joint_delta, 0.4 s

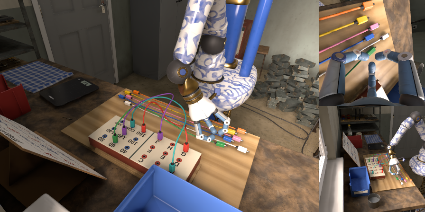R joints -7 29 -3 120 54 50 -78, 430 175 51, -9 59 -80, 79 53 30, 17, tips 0 -16 133, 15 8 133, -15 9 133. Torso joints 576. Base. Camera 968 263 521, -71 -41 -58, -52 85 3

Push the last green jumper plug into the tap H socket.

R505543517497528469463501t500500500i501501500m500500500 B500500500
